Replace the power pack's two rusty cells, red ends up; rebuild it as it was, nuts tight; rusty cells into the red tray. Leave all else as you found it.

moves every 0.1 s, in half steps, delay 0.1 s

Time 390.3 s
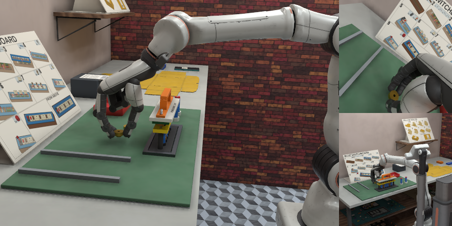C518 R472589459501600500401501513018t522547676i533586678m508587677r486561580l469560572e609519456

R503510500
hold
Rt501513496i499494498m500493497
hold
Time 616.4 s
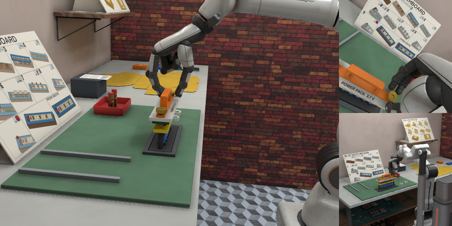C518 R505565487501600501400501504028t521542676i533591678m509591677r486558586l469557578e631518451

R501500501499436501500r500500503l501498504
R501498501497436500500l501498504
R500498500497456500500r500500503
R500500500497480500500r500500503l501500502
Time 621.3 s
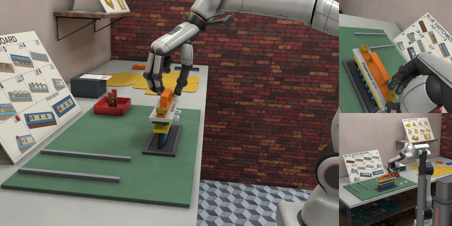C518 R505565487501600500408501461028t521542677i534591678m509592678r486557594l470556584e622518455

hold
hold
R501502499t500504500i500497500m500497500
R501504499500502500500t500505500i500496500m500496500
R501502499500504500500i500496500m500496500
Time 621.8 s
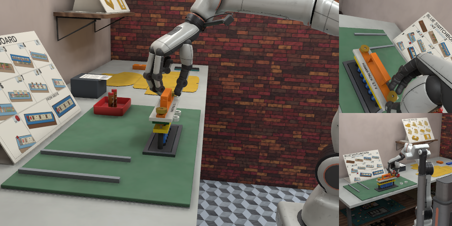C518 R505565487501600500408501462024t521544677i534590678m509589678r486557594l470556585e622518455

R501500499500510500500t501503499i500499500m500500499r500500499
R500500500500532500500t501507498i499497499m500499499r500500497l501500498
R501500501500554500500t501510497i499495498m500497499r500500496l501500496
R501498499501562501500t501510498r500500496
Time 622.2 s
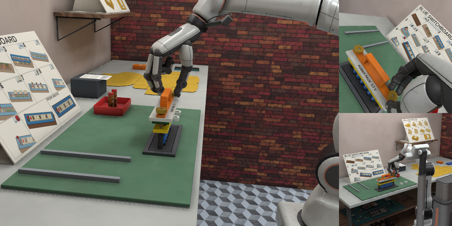C518 R505566487502600499401501484019t520546676i533588678m509587677r486557591l470556582e627518453

R500498497501562501500t502510498i499496499m500497500r500500496l500500496
R499496499501562501500t503511497i499495499m500497499r499501496l500501497
R500498500501562501500t503512497
R500500500501562501500t504513496i499494498m500496498r499501497l500501498
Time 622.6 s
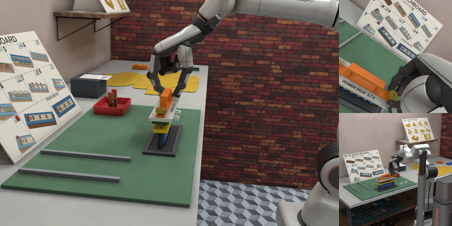C518 R505566487501600499407501536018t520548676i533588678m509586677r486558586l470557578e634519451

R499498499501562501500t503513496i499493498m500495498r500501497l500501497
R497498500503564500500t503514496r500501497
R497498500501570499500t503515496i499492498r500501497l501501497
R499498501501578499500r500501497
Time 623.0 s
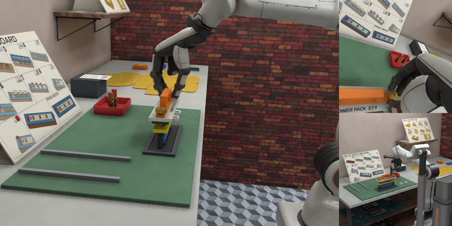C518 R505566487500600499437501578017t520548676i534587678m509586677r486559582l469558575e633518454

R499498501501562499500r500501497l500501498
R499498501501528499500t504514496i498493498r500502498l500501498
Rt504512497i499494499m500496499
Rt504511497r499502499
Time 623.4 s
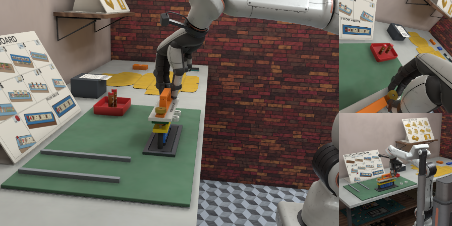C518 R505565487499600500454500589017t520548676i534587678m509586677r486560580l469559573e627518455

Rt503510498i499495499m500497499
R499500501500496500500t501505499i499498499m500499499r500500499
R499500501500492500500t500501500i499500500m500500499r501499500
R501498501500472500500t500499500i500501500m500501500
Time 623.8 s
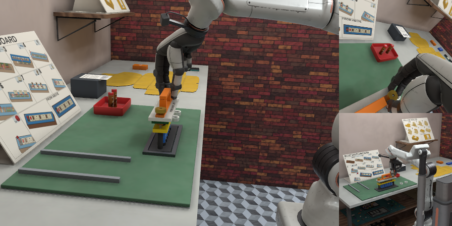C518 R504565487500600500449500586019t520546677i533588678m509586677r486560580l469559572e627518455

R501498501500444500500i500502500m500502500
R501496501500430500500t500499499i500503499m500503500
R500496500500432503500t500498499i500503500m500503500
R501496501500436503500m500502500
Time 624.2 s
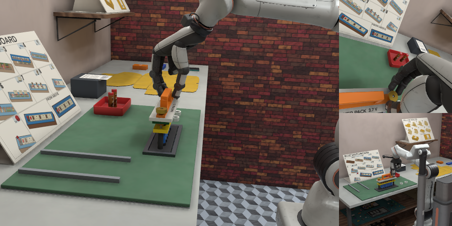C518 R504565487501600500417501556025t521543676i534591678m509589677r487560580l469559572e634519453

R503496503500438503500
R501496501500438503500
R501498501499440501500r499499502l501498503
R501500501499440501500t500499501m500501501r499499505l501497507
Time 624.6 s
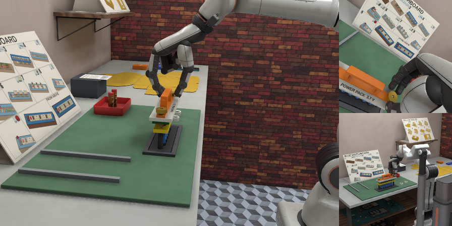C518 R505565487501600501400501507027t521543676i534591678m509590677r486559581l469558574e632518451

R501500501499438501500r500499505l501497507
R501498501497434500500r500498509l500499503
R500498500497438500500t501500500m500501500l501498504
R500500500497464500500r500499506
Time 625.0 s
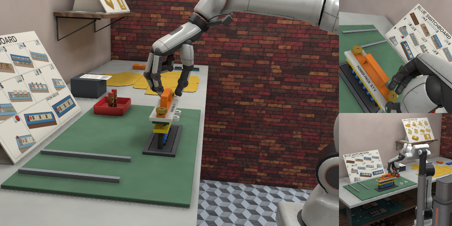C518 R505565487500600501406501465028t521542677i534591678m509591678r486557590l469555580e623518454

Rr500500503l501500502
Rr500500502l500501502
hold
R500498500500500500500l500500502
hold
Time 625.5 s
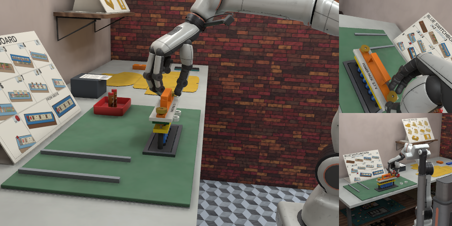C518 R504565487500600500408500461028t521542677i534591678m509592678r486557594l469555584e622518455

R503500500t500505500i500494500m500495500
R503502500500502500500
R500502500500504500500t500505500i500494500m500495500
R500504500500506500500t500503499i499496499m500500499
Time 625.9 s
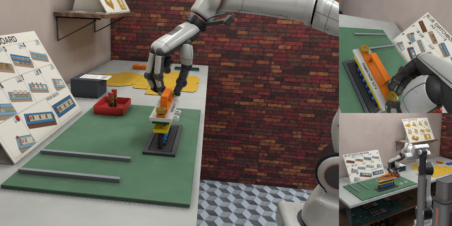C518 R504565487500600500407500462022t521544677i534589679m509587678r486557594l469555584e622518455

R503504500500520500500t501507498i499495498m500499499r500500498l501501499
R501502499500544500500t501510498i499493498m500497499r500500496l501501497
R501498499500560500500t501510498r500500496l501501497
R501498499500562500500t502510497m500497499r500501496l500501497
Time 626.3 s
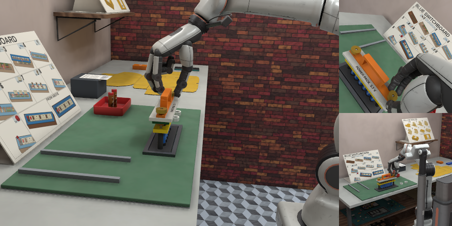C518 R505566487501600499400501490019t520546677i534586678m509586677r486557590l470556581e629518452

R499498499501560501500t503511497i499494498m500496499r500501497l500501497
R499498499501560501500t503512497i499493498r500501497
R500498497501562501500t503513497r499501497l500500498
R500498497503564500500t504514496i499493498m499495498r499501497l500501498
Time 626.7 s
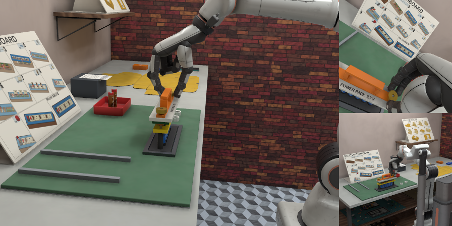C518 R505565487500600499409501542018t520546676i534586678m509586677r486558586l469557578e635519451

R499498499503564500500t504515496r500501497l500501497
R497498500500566500500t504516495i498492497m499494497r500501497l501501497
R497498500500574500500i498491497r500501497l501501497
R497498500501574499500t504515496r500501497
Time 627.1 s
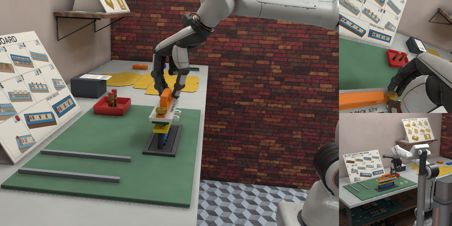C518 R505566487499600499437501578017t520546676i534586678m508585677r486559583l470558575e631518454

R497498500501546499500t504517495r500501497l500501498
Rt505518495i498490497m500494498r499502498
hold
hold
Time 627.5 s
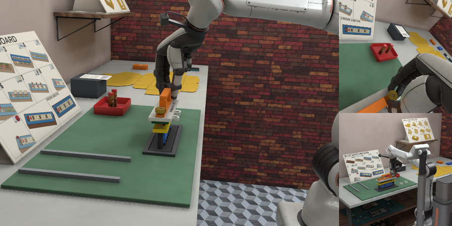C518 R504565487500600499454500589017t520547676i533586678m509585677r485561580l469560573e627518455

R501498501501496499500t503513497i499493498m500495498
R501498501500488500500t501504499i500498499m500499499
R500500500500464500500t500499500i500501500m500501500r500499500
R500500500500440500500t499499500i500501500m500502500
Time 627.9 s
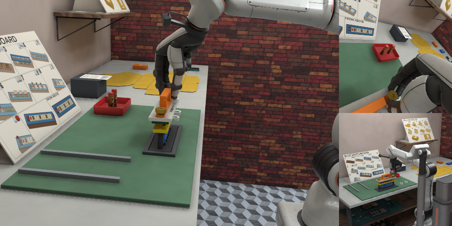C518 R504565487501600500443501582019t521545677i534588678m509585677r485561580l469560573e629518455

R503498500500432500500t499498500i500502500m500503500
R501498501500432503500t499498500i500503500m500503500
R501498501500434503500t500497500i500503500m500503500r500501500
R501498501500438503500
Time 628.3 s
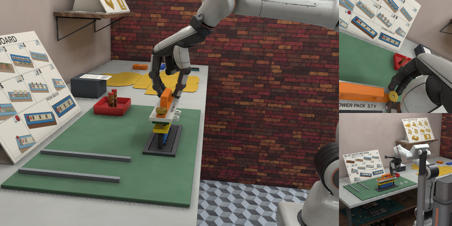C518 R505566487502600501407502537027t520542677i534591678m509589677r486560580l469560573e634519452

R501498501497442503500
R501498501497452503500i500501500r500499502l501497504
R501498501499472501500m500501501r500497509l500498503
Rt501500500l500498507
